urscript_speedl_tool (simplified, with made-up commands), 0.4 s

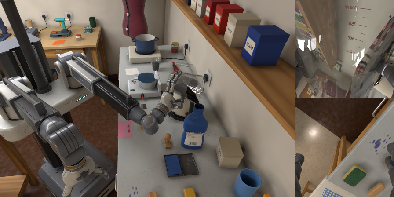R -203 623 312, 0 100 0, 70 0 72, 126, tips 0 -75 146, 12 74 147, -12 74 147. L 154 510 738, 61 -30 73, 43 90 1, 101, tips 0 56 146, 12 -62 147, -12 -61 147. Camera 826, 0 62 78, 100 1 0

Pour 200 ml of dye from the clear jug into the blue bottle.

right: speedl(in_tool([0.000, 0.000, 0.000, 0.00, 0.00, 0.00]), a=5)
right: rq_move(0)
right: set_thumb([0.000, 0.000, 0.000])
right: set_index([0.000, 0.000, 0.000])
right: set_middle([0.000, 0.000, 0.000])
left: speedl(in_tool([0.002, -0.001, 0.000, 0.02, 0.01, 0.01]), a=5)
left: rq_move(80)
left: set_thumb([0.000, 0.000, 0.000])
left: set_index([0.000, 0.000, 0.000])
left: set_middle([0.000, 0.000, 0.000])
